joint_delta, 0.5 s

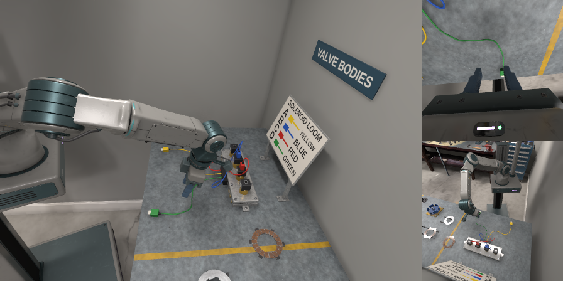R joints 62 64 55 79 135 -79 -158, 522 -290 110, -25 16 -96, -43 -90 -4, 44. Torso joints 578. Base. Camera 315 -763 684, 41 69 -59, 88 -46 8

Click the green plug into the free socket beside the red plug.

R477588460419516330470500 T501
